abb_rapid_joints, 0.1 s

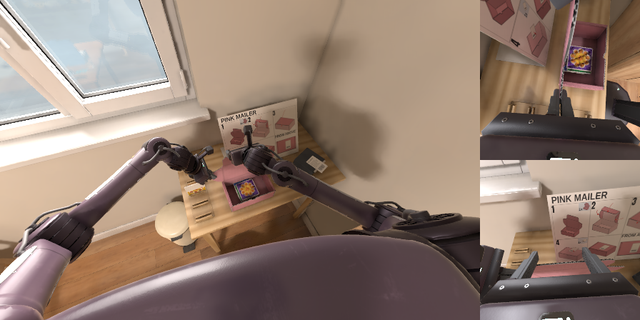R joints 11 38 -40 119 -2 -62 51, 536 -118 260, 76 9 -64, 12 -99 0, 87. L joints 46 25 -59 79 -66 -21 40, 508 6 149, 9 -45 -89, -98 -18 -1, 2. Torso joints 853. Base. Head -14 55. Camera 123 -17 793, 56 -14 -82, -24 -97 0
T_ROB_R: MoveAbsJ [11.2,38.3,-40.4,118.7,-2.1,-62.3,50.7], vmax, fine, tool0;
T_ROB_R: g_MoveTo 86.9;
T_ROB_L: MoveAbsJ [45.7,24.8,-59.5,78.6,-65.5,-21.4,40.5], vmax, fine, tool0;
T_ROB_L: g_MoveTo 2.1;
Set_torso [852.7];
Set_base [0.0,0.0,0.0];
Set_head [-14.1,54.8];

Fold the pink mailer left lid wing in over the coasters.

T_ROB_R: MoveAbsJ [10.2,40.1,-41.6,120.3,0.0,-62.2,50.6], vmax, fine, tool0;
T_ROB_R: g_MoveTo 83.9;
T_ROB_L: MoveAbsJ [45.5,24.6,-59.7,78.2,-65.2,-21.4,40.3], vmax, fine, tool0;
T_ROB_L: g_MoveTo 0.0;
Set_base [0.0,0.1,0.0];
